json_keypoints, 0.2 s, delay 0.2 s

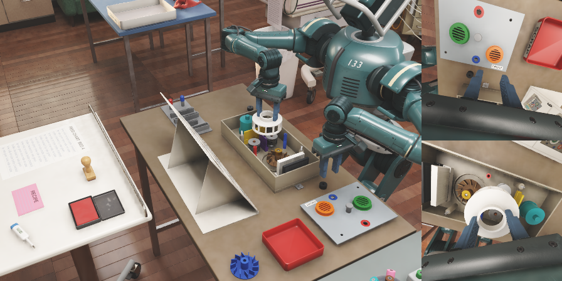R 355 -73 172, 1 1 -100, 51 -86 0, 50. L 349 256 160, 0 0 -100, 100 0 0, 34. Base. Camera 1068 1013 1008, -34 -74 -59, -90 44 -4
{"right": {"points": [353.5, -73.5, 291.8, 336.5, -42.4, 171.8, 372.7, -102.8, 171.7]}, "left": {"points": [348.6, 256.4, 280.4, 375.6, 256.6, 160.4, 321.8, 256.3, 160.4]}, "base": [0.0, 0.0, 0.000]}

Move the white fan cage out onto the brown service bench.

{"right": {"points": [355.8, -192.5, 289.7, 344.9, -164.0, 169.7, 368.6, -219.6, 169.6]}, "left": {"points": [348.9, 257.0, 280.4, 376.0, 257.1, 160.5, 322.2, 256.9, 160.4]}}
